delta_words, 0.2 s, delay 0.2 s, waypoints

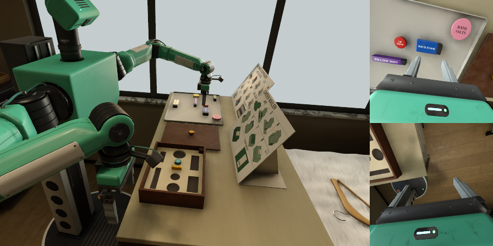R -134 436 387, 0 100 0, -10 0 -100, 110. L 141 562 1268, 0 100 -1, -8 -1 -100, 53. Base. Camera 1469, 2 49 87, 100 -4 0

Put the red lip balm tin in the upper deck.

R tipaway 0 L right 20 down 10 away 85 tipaway 1 cw 1 tipright 1 B501499500
